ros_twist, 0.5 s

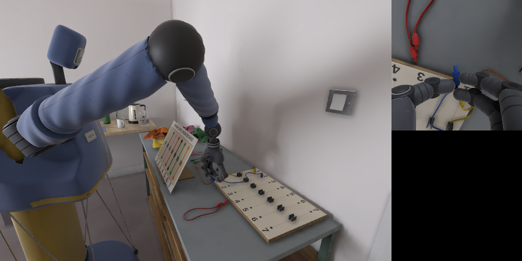R 720 -103 65, 8 5 -100, -51 86 0, 1, tips 0 -14 158, 15 13 160, -15 5 159. Base. Camera 519 -889 566, 13 95 -29, 99 -14 -1

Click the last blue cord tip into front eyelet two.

twist: {linear: {x: 0.034, y: 0.086, z: 0.015}, angular: {x: 0.33, y: -0.31, z: 1.06}}
gripper: {position: 0.000}
thumb: {thumb_x: 0.000, thumb_y: 0.000, thumb_z: 0.000}
index: {index_x: 0.000, index_y: 0.000, index_z: 0.000}
middle: {middle_x: 0.000, middle_y: 0.000, middle_z: 0.000}
cmd_vel: {linear: {x: 0.000, y: 0.000}, angular: {z: 0.000}}
